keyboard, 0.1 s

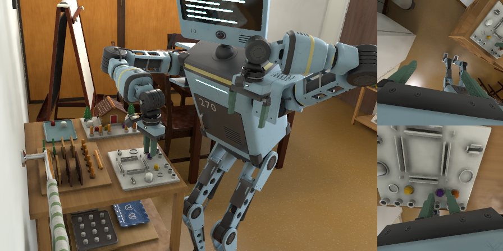R -87 698 1202, 0 100 1, -66 0 75, 29. L 214 451 1028, 0 100 0, -68 0 73, 110. Base. Camera 740, 4 43 90, 100 -8 0

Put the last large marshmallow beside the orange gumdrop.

R> a6 r9 w3
